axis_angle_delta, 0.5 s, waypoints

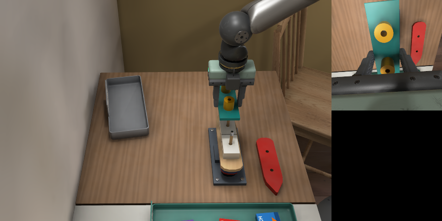R 599 22 193, 0 0 -100, -100 -1 0, 51. Base. Camera 743 828 929, 2 -72 -69, -100 -1 -2

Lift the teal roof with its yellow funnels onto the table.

position: 2.9 -13.9 -7.4; gripper: 4.1
base: 0.0 0.0 0.0
